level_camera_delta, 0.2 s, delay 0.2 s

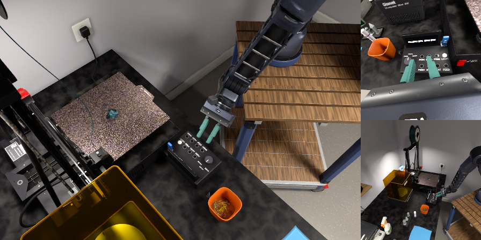R 88 919 515, -48 60 -64, -80 0 60, 30. Camera 1035, 0 84 54, 100 0 0

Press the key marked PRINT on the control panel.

R509515503503500498500
